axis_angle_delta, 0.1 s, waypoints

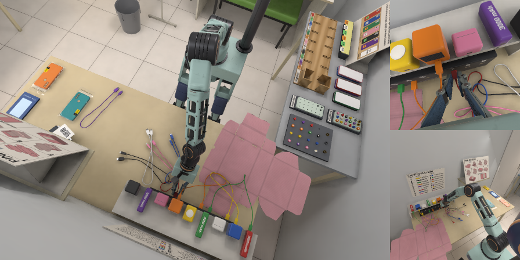R 698 81 71, 49 -2 -87, -3 -100 1, 15. Base. Camera 819 102 1105, -38 -4 -92, -34 93 10

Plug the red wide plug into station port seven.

position: 0.1 0.0 -0.1; rotation: 0.27 -0.37 -0.89 0.9; gripper: 2.2
base: 0.0 0.0 0.0
